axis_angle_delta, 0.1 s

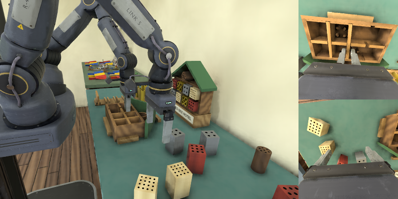R 423 -346 937, 0 1 -100, -1 100 1, 110. L 411 -26 871, 0 0 -100, -1 100 0, 17. Base. Camera 223 -758 1201, 36 87 -35, 93 -36 4

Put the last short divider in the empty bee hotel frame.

right position: 0.0 0.0 0.0
left position: -0.1 0.4 3.1; rotation: 0.07 0.05 -1.00 1.0
base: 0.0 0.0 0.0
